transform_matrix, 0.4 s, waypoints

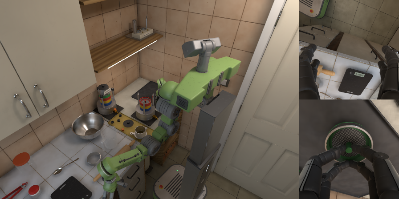R 548 -262 48, 17 -15 -97, 64 77 0, 7, tips 18 -12 146, 18 11 146, -18 5 143, -18 -5 143. L 78 638 183, 0 0 -100, -45 89 0, 126, tips 18 74 147, 18 -74 147, -18 -74 147, -18 74 147. Base. Camera -384 824 1221, 55 -55 -63, -71 -71 0
right matrix: -0.749 0.641 0.169 0.548 0.624 0.768 -0.145 -0.262 -0.222 -0.004 -0.975 0.048; gripper: 0.007; thumb: 0.018 -0.012 0.146; index: 0.018 0.011 0.146; middle: -0.018 0.005 0.143; ring: -0.018 -0.005 0.143
left matrix: -0.891 -0.454 -0.003 0.078 -0.454 0.891 -0.002 0.638 0.003 0.000 -1.000 0.183; gripper: 0.126; thumb: 0.018 0.074 0.147; index: 0.018 -0.074 0.147; middle: -0.018 -0.074 0.147; ring: -0.018 0.074 0.147
base: 0.000 0.000 0.000

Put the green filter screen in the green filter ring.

right matrix: -0.750 0.640 0.170 0.504 0.624 0.769 -0.143 -0.415 -0.222 -0.001 -0.975 0.082; gripper: 0.000; thumb: 0.018 0.008 0.135; index: 0.018 -0.019 0.129; middle: -0.018 -0.018 0.129; ring: -0.018 0.018 0.129
left matrix: -0.891 -0.454 -0.002 0.078 -0.454 0.891 -0.001 0.638 0.002 0.000 -1.000 0.183
